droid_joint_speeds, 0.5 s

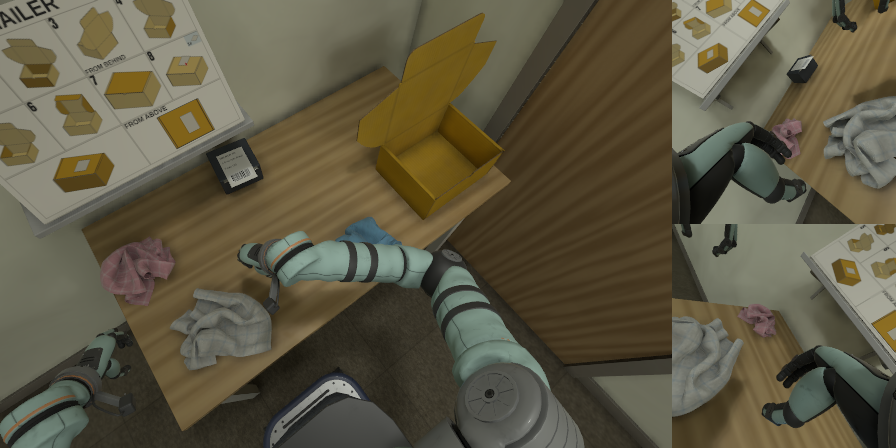R joints 35 36 -34 117 63 -100 65, 458 -120 192, 0 0 -100, 93 37 0, 31, tips 13 17 104, 18 61 105, 4 62 105. L joints 31 42 -28 118 67 -96 57, 461 169 193, 0 0 -100, -93 38 0, 32, tips 13 -17 105, 18 -61 106, 3 -61 105. Torso joints 326. Base. Camera 196 -96 897, 32 -28 -91, -60 -80 3

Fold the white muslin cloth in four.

[-0.03, -0.02, -0.04, 0.05, -0.03, -0.02, 0.04, 0.69, 0.000, 0.013, -0.003, 0.000, -0.006, 0.000, 0.000, -0.003, -0.001, 0.07, -0.08, -0.06, -0.08, -0.05, 0.03, -0.05, 0.56, 0.000, 0.004, 0.000, 0.000, -0.004, 0.000, 0.000, -0.004, 0.000, 0.000, 0.000, 0.000, 0.000]
